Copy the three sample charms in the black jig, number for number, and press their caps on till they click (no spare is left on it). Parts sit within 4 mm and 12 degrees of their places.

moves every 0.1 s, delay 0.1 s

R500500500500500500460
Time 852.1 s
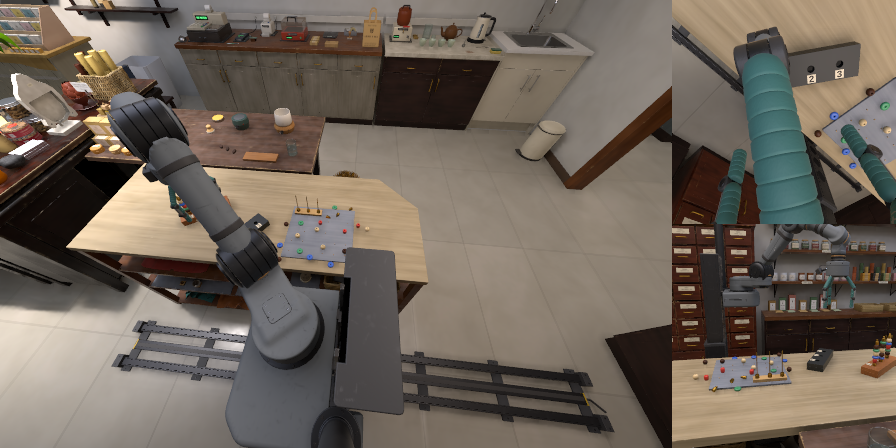C554 R380649380501600499510501599128e418555341

R504499502500500500460
R511497506500500500460
R522494513500500500460
R535490519500500500460
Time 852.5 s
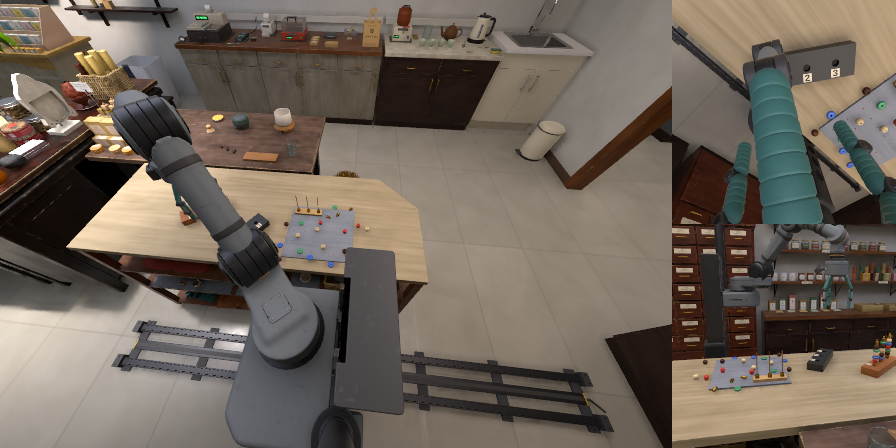C554 R383648382501600499510500599109e420554342

R543488523500500500460
R546487524500500500460
R547487525500500500460
R546487525500500500463
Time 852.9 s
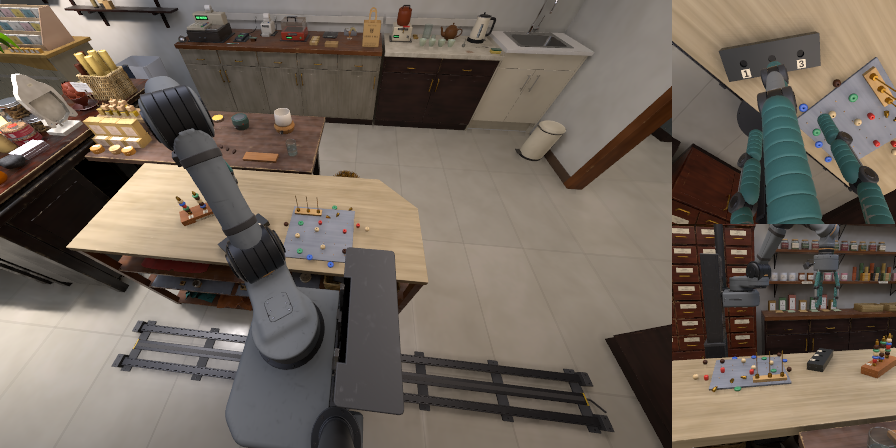C554 R402643392500600500510500599073e431551345

R546487525
R546488525
R547488526
R547488526
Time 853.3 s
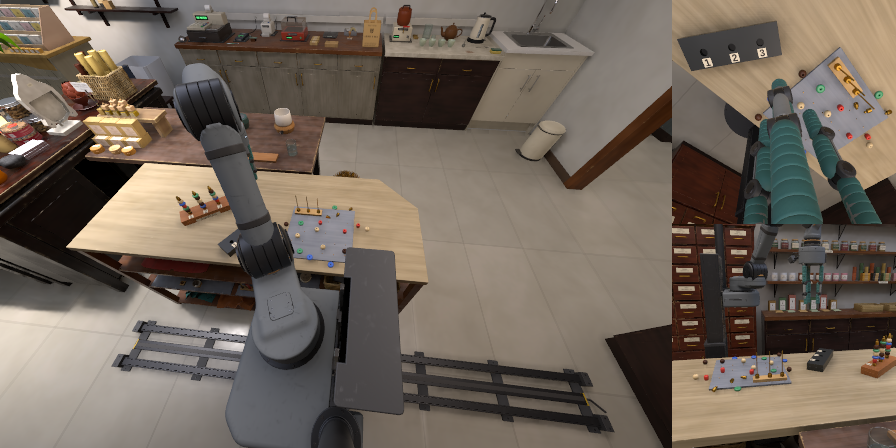C554 R422637403500600500510500599040e443550349

R547487525
R546487525
R545488524
R543489523
